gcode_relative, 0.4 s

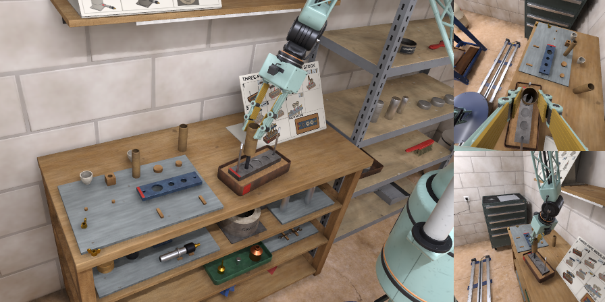R 593 287 221, -8 43 -90, 99 17 0, 41. Camera -273 1015 947, 65 -47 -59, -51 -85 11

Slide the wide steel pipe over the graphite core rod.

G91 G1 X0.1 Y0.0 Z-45.2 A0.0 B0.0 C0.0 S31.7
